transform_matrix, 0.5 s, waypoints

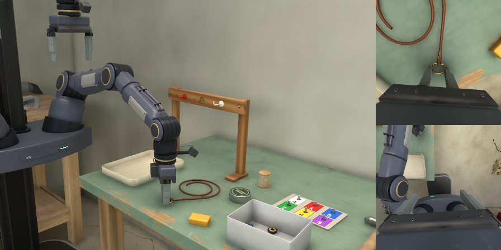R 377 -15 427, 0 0 -100, 0 -100 0, 110. L 671 80 12, 0 0 -100, 75 -66 0, 31. Camera 1330 -682 523, -58 77 -26, 79 61 2
right matrix: 1.000 -0.001 -0.002 0.377 -0.001 -1.000 -0.001 -0.015 -0.002 0.001 -1.000 0.427; gripper: 0.110
left matrix: 0.660 0.751 0.003 0.671 0.751 -0.660 0.000 0.080 0.002 0.002 -1.000 0.012; gripper: 0.031

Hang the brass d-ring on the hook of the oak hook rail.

right matrix: 1.000 -0.001 -0.001 0.377 -0.001 -1.000 -0.001 -0.015 -0.001 0.001 -1.000 0.427
left matrix: 0.700 0.714 0.004 0.669 0.714 -0.700 0.027 0.082 0.022 -0.017 -1.000 0.035; gripper: 0.000
